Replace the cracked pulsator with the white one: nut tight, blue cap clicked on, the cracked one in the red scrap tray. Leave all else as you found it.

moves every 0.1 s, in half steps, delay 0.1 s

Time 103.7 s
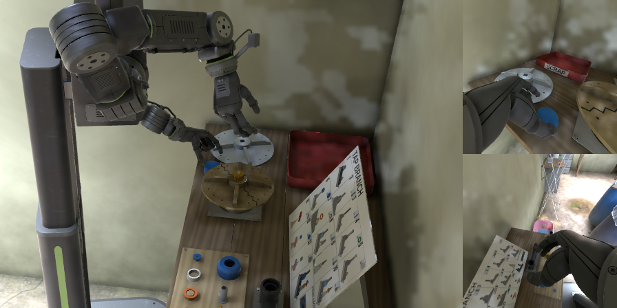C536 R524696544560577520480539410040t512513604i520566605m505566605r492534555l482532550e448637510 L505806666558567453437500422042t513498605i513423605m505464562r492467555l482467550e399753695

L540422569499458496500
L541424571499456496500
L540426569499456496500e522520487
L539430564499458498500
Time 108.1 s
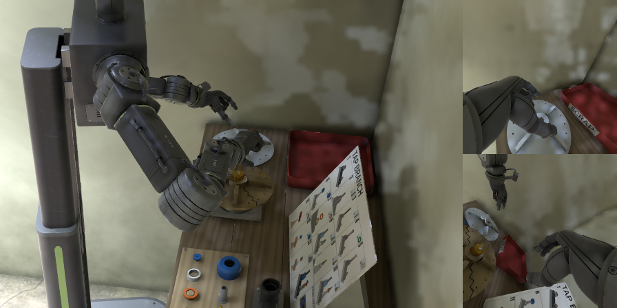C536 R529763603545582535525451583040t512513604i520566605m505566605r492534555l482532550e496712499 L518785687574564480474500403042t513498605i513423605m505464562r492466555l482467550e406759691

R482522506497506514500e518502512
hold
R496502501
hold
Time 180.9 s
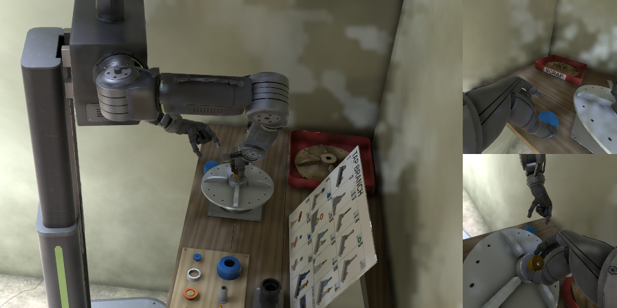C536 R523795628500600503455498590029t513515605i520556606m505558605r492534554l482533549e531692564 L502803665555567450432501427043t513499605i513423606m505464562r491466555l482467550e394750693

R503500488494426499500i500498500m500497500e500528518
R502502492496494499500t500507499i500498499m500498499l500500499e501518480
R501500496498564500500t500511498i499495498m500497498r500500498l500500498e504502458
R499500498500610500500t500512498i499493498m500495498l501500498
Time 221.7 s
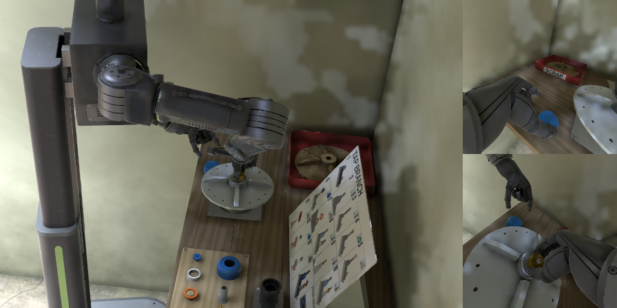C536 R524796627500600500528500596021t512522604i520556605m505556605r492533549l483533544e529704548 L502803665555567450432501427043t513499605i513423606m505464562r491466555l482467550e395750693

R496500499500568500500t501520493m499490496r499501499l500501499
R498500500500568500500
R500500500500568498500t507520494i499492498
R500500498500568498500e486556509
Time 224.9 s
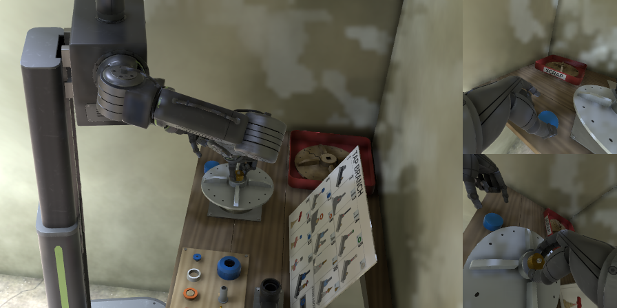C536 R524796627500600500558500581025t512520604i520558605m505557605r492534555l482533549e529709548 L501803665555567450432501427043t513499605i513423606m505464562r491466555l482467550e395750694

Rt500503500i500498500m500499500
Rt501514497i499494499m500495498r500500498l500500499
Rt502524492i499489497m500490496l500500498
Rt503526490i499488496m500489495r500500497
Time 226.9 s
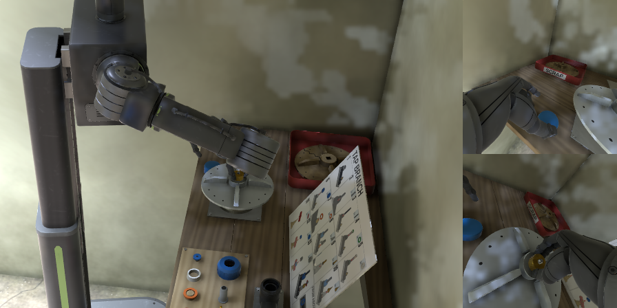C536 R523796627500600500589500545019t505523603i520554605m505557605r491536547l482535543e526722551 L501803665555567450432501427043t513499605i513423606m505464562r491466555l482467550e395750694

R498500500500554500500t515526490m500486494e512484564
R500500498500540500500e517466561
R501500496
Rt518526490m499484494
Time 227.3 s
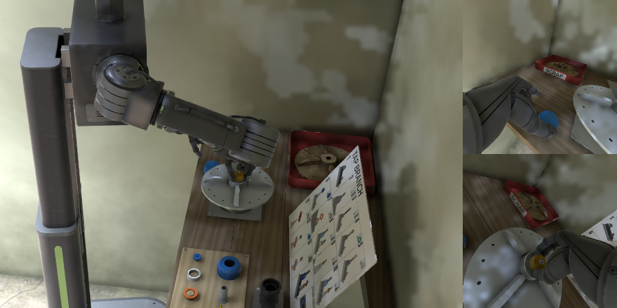C536 R523796628500600501597500523019t504523603i521553604m506557605r491536547l482535543e527719559 L501803665555567450432501427043t513499605i513423606m505464562r491466555l482467550e395750694

Rt520527490
hold
Rt521527489m498484493
R501500496498496500500t511514497i498495499m498492497 L501510494
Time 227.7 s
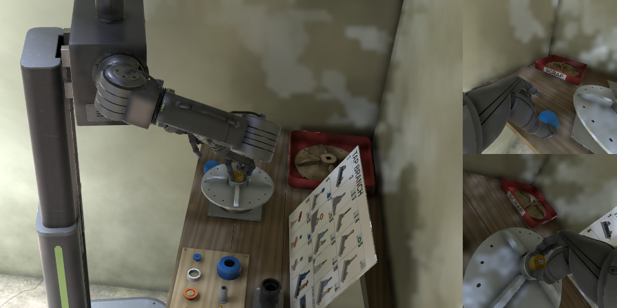C536 R523796628500600501598500522019t504523603i521553604m507557605r491536547l482535543e527718560 L501803665555567450432501427043t513499605i513423606m505464562r491466555l482467550e395750694

R501500494500484500500t499500500i499500500m500499500 L507530485
R501498494500476500500t500499500i500501500m500501500 L513548480
R500498492500476500500t500499500i500502500m501502500 L516558477
R500486492500482500500t501501500i500500499m500501500e507474489 L513556478500500502500t500495500i500504500
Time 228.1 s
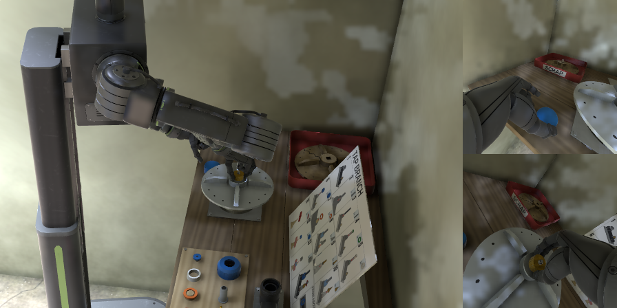C536 R524796627500600500595500532024t504521604i521555605m507559605r491536547l482535543e528717558 L503810663555567450432501427043t513499605i513423606m505464562r491466555l482467550e397754688

R497466493t500501500i500500499m500501500 L510550484t500490500i500509500
R495448485505496497500t501494500i500505500m500506500r500499501l500499501 L504538491t500489500i500510500
R492444465510498492500t505488500i500513500m500511500 L501524496t500490500i500509500
R488452438518500484500t506484501i499518501m499515500r500498505l500498504e494482419 Lt500492500i500510500
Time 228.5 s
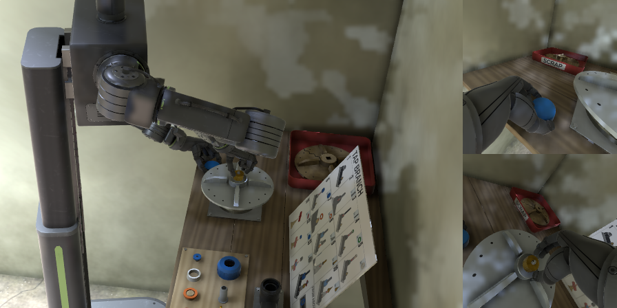C536 R523790625502600502593498536034t505516604i521561605m507564605r491535548l482535543e529712554 L505816661554567449432500427029t513490605i513432606m505464561r491466555l482467550e399757683

R484462410526500477500t506483501i499519501m499517500r500499503l500499503 L497506497t500497499i500504499
R482470393531500474500t504482501i499518501m499518500r500499506l501499505e454522352 Lt500486498i501515497m500500499r500500498l501500498
R479472384533500471500i499510500m499512500e421542319 Lt501475494i503526493m500500498
R478472380535500471500i499506499m500505499r500500504l501500503e383546303 Lt501472494i503528493m500500498r500500497
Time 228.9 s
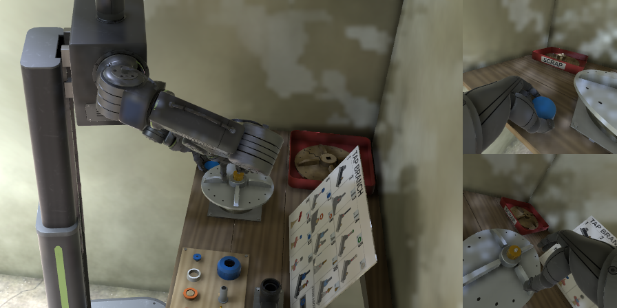C536 R522784610515597518592480535076t511496604i521585606m506585606r492534554l482533548e523713532 L505817661554567449432500427028t514489604i513434605m505463559r491466554l482467549e399757683

R476472380536502469500t501497500m500501500e352538304 Lt501469492i503530491m500500498l501500498
R477474378534502469500i500503499r500500501l500500501e329518317 Lm500500498r500500498
R479476378534500467500e315496342 Lm500500497r500500498l500500498
R480476381532500466500e324472373 Lr500500498l500500498
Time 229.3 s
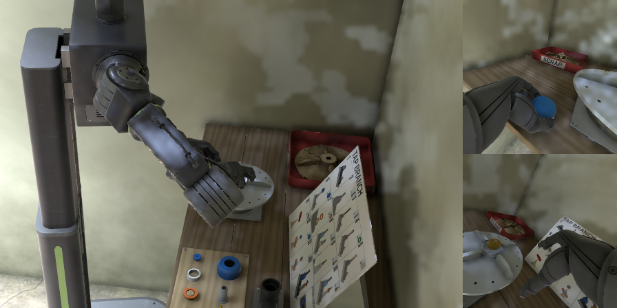C536 R519779591531588536587458527079t512493604i520582606m506586606r492534555l482533550e498718502 L505817661554567449432500427027t514488604i515434605m505463557r492466552l483467547e399758683

R479478384530500468500e349454406
R480482399527498473500 Lm500500498r500500498l500500498
R482488420521498480500
R488492446515498487500
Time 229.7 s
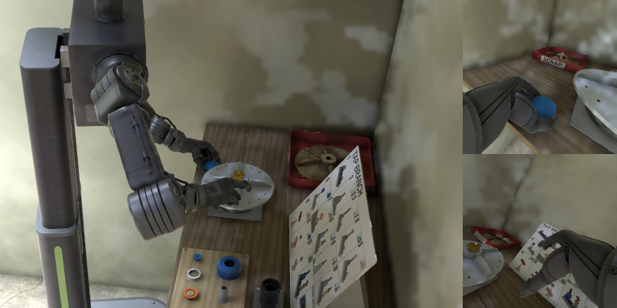C536 R517775574544575550579441519079t512493604i520583606m506586606r492534555l482533550e477710489 L505817661554567449432500427027t514488605i515434605m505463554r492467549l482467544e399757683

Lm500499499r500499498l500499499
hold
R499500498500500498500
R500500500
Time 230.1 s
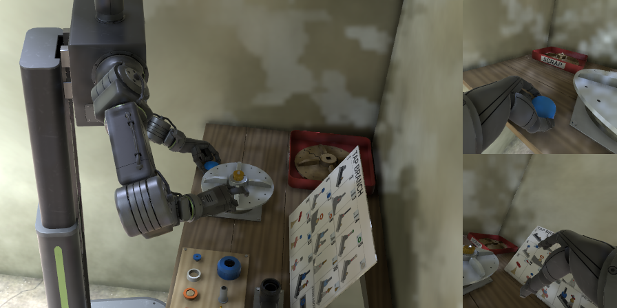C536 R516774571546572553577438517079t512493604i520583606m506586606r492534555l482533550e474709488 L505817661554567449432500427027t514488605i515434605m505462553r492466548l482466544e399757683

hold
L500498502
L501480502
L502456500
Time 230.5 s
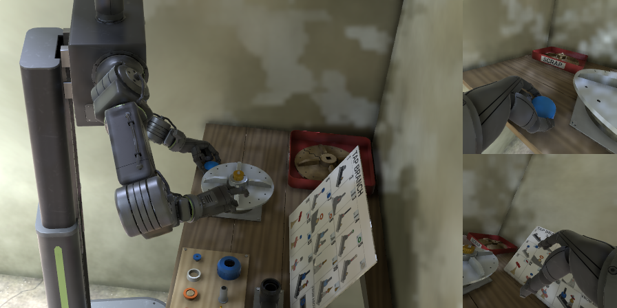C536 R516775571546572553577438517079t512493604i520583606m506586606r492534555l482533550e474709488 L505816661554567449432500427027t513488604i515434605m505462553r492466548l482466543e399757683

L502422499t500477495i500522495m500500499r500499499l500499499e493480548
L501398496t501481496i500519496e495474558
L501382494t502485497i500516497e498472561
L505380487t502481497i502519497r500499500e504478554
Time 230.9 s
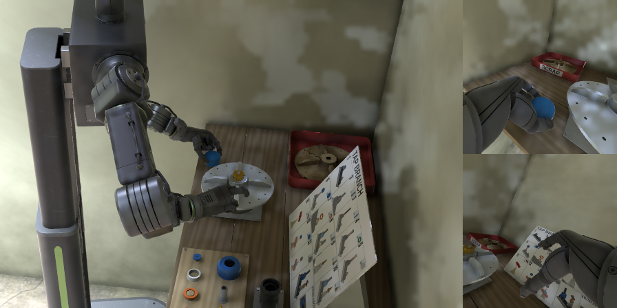C536 R516774571546572552577438517079t512493604i520583606m506586606r492534555l482533550e474709488 L505802660554567450432500427028t512489604i513434605m505462552r492465547l481465543e398754692

L515396469500504500500t502478496i502522495e521498532
L529420447500506500500t502474495i503525494e537522507
L545448422499510498500t502472493i503527492e556546478
L555470404499512498500t502469492i503530491e570560455
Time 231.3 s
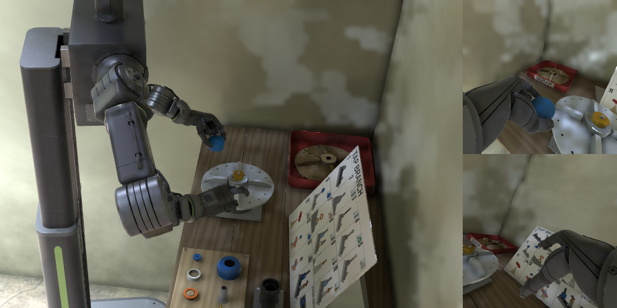C536 R516774571546572552577438517079t512493604i520583606m506586606r492534555l482533550e474709488 L509787653553567448430500428027t513488604i514434605m505462552r492464547l481465543e403756694

L559482395499514498500e579562442
L559488395500514500500e580556436
L552496409e569544440
L542504424500508500500
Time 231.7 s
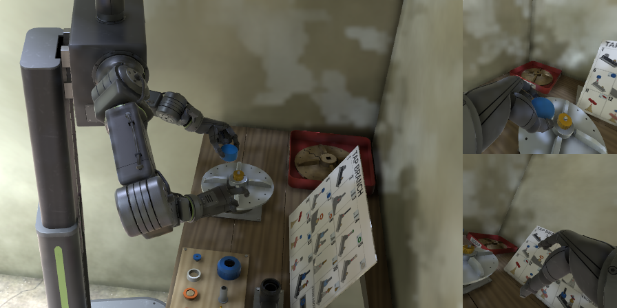C536 R516775571546572552577438517079t512493604i520583606m506586606r492534555l482533550e474709488 L519785636549567445426500433027t513488605i511435605m505462552r492464547l481465543e416765684

L532512442
L523514454
L513512472
L505506487t501477495i504522495
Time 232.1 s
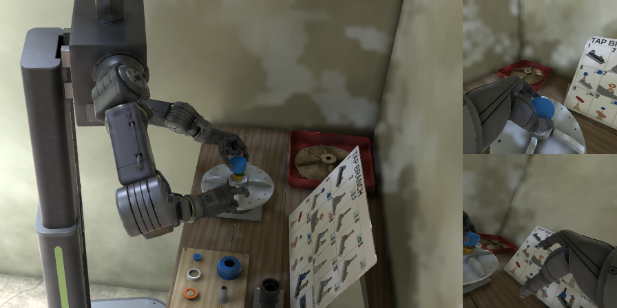C536 R516775571546572552577438517079t512493604i520583606m506586606r492534555l482533550e474709488 L524787627548567444424500435027t513488605i511435605m505462552r492464547l481465543e421768677

Lt500486498i503514498
hold
hold
hold
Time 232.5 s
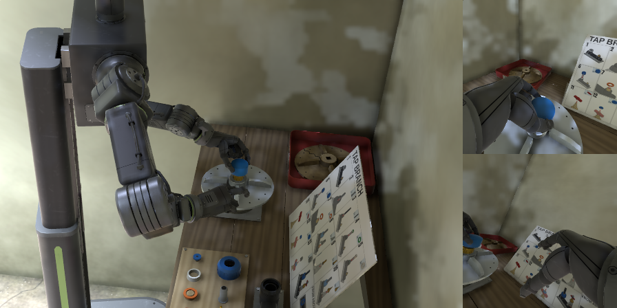C536 R516775571546572552577438517079t512493604i520583606m506586606r492534555l482533550e474709488 L524787626548567444424500435028t512489604i513434605m505462552r492464547l481465543e421768676

hold
Lt501482497i502517497
L499500506t501478496i502520496
Lt501476495i502523495
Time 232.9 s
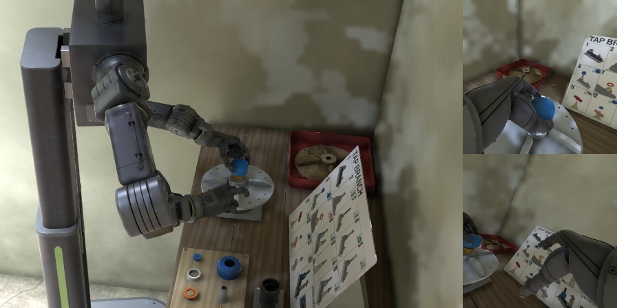C536 R516775571546572552577438517079t512493604i520583606m506586606r492534555l482533550e474709488 L524787627548567444424500435028t512489604i513434605m505462552r492464547l481465543e421768676

Lt502473493i502526493
L497500503t503470492i503528491
Lt504469492i504530491
Lt503477496i503522495
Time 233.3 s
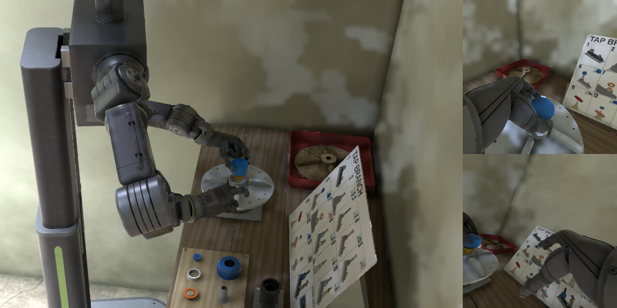C536 R516775571546572552577438517079t512493604i520583606m506586606r492534555l482533550e474709488 L524788627548567444424500435027t511488604i514435605m505462552r492464547l481465543e421768677

Lt502486498i500514498
L498504501500500498500
L498512501503500497500
L498524501505500497500
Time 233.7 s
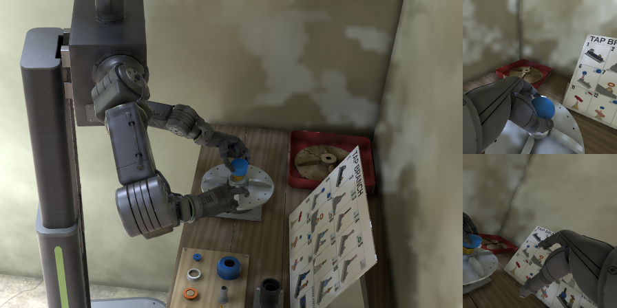C536 R516775571546572552577438517079t512493604i520583606m506586606r492534555l482533550e474709488 L524788627549567444424501435028t512489604i513434605m505462552r492464547l481465543e421768677

L498534501t502484497i502516497
L498536501t502481497i502519496
L498534501t501478496i502522495
L498524501t501489499i501511499
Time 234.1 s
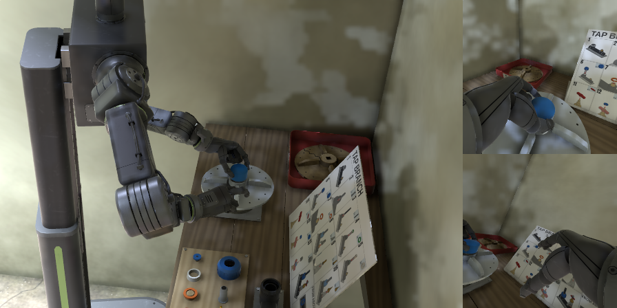C536 R516775571546572552577438517079t512493604i520583606m506586606r492534555l482533550e474709488 L524794627549568445424503435028t514489604i513434605m505462552r492464547l481465543e420768676

Lt499500500i500499500
L500508500t498501500
L500502500t497502500i499498500
L502486500t498502500i500498500e507502506
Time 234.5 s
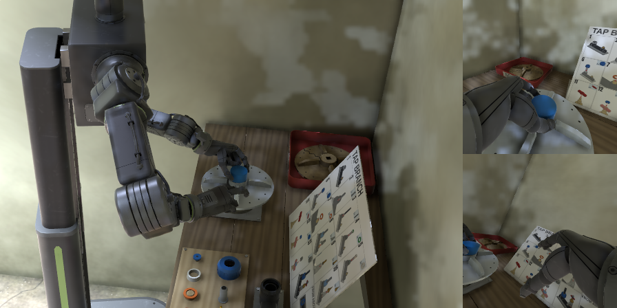C536 R516775571546572552577438517079t512493604i520583606m506586606r492534555l482533550e474709488 L524795627549568445424503435031t514491605i513432605m505462552r492464547l481465543e420768675

L500464500t499502500i500497500e508502510
L491454496t499507500i500492500m500501504r500500502l500501503
L475456486500500502500m500501505r500501503
L462470477499500504500m500500505r500502506l501502505
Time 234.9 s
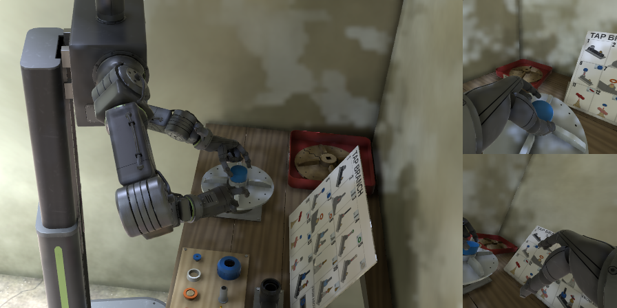C536 R516775571546572552577438517079t512493604i520583606m506586606r492534555l482533550e474709488 L523789626549568445424503435040t513496605i513425606m505463555r492464549l481466545e420768676

L455482471499500506500m500500505l500500503
L459496474499500506500m500500505r500500503
L473510485m500500504r500500502l500500501
L487520495m500500503r500500502l501501502
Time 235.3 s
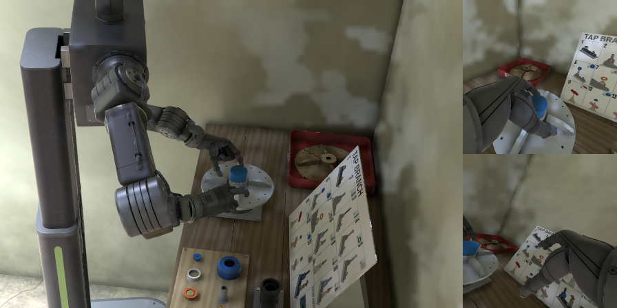C536 R516775570546572553577438517079t512493604i520583606m506586606r492534555l482533550e474709488 L516788622547569445424500435043t513499604i513424605m505463561r492466553l481466548e415767673

L494526501l501501502
L497526503
L496532501l500500501
L498536501i498500500e503500505
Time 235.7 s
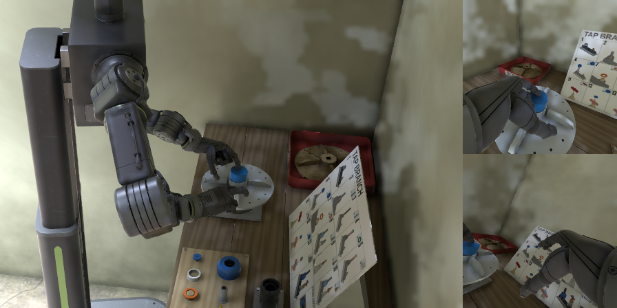C536 R515774571546571553576438517079t512493604i520583606m506586606r492534555l482533550e474709488 L515790622548569446424501435043t513499604i517422606m505463562r492466555l482467550e414767672

L500542502i495501500
L504540501i492503500
hold
L510534500i487506500
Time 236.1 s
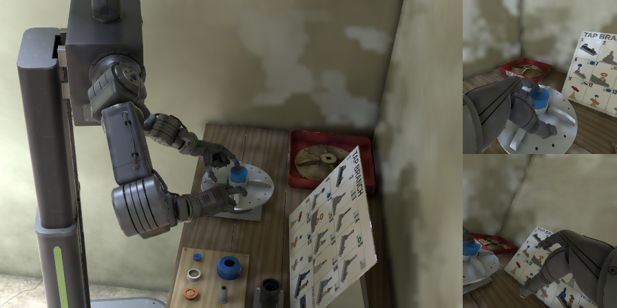C536 R515774570546571553576438517079t512493604i520583606m506586606r492534555l482533550e474709488 L514792622551567446425505435045t513499604i522419605m505463562r492466555l482467550e413766673

Li486507500
Li485508500
Li484509500
L510528500i483510499
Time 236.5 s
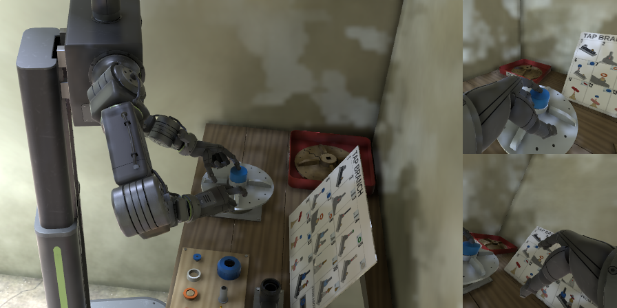C536 R515774570546571552576438517079t512493604i520583606m506586606r492534555l482533550e474709488 L514792622552567447425506434044t513499604i522420605m505463562r492466555l482467550e412766672

L510512500i482511499
L512490501i481512499
L512468501i481512499
L506450508t500503500i485508499
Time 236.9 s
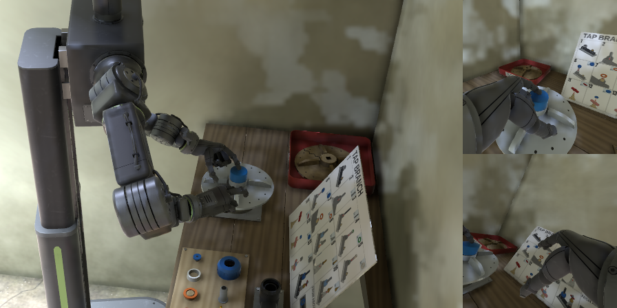C536 R516775570546571553577438517079t512493604i520583606m506586606r492534555l482533550e474709488 L516790622550568446424504435042t513499604i512424605m505463562r492466555l482467550e414767673

L497442532t500508500i487499499e512500527
L493436558t500512499i495486498
L491440584i500485498
L493446603i503491498
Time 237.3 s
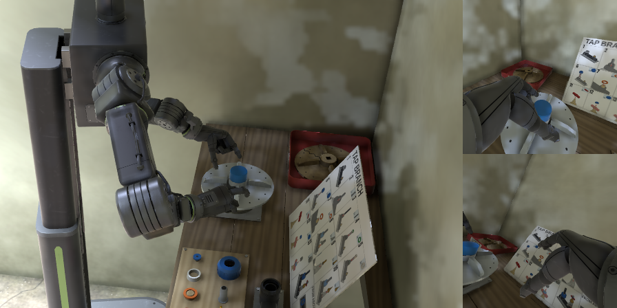C536 R516774571546572553577438517079t512493604i520583606m506586606r492534555l482533550e474709488 L515780629547569445424500435057t512509604i509415605m505463562r492466555l482467550e415766679

L493448609i504496499e497468602
L497456604
L497470573
hold
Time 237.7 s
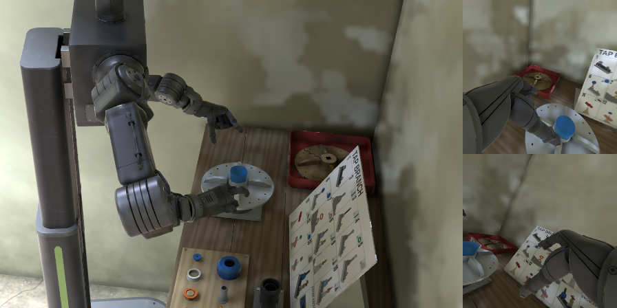C536 R516774571546572552577438517079t512493604i520583606m506586606r492534555l482533550e474709488 L514773646547569445424500435059t512511603i513415605m505463562r492466555l482467550e414761695

L499494514
hold
hold
hold
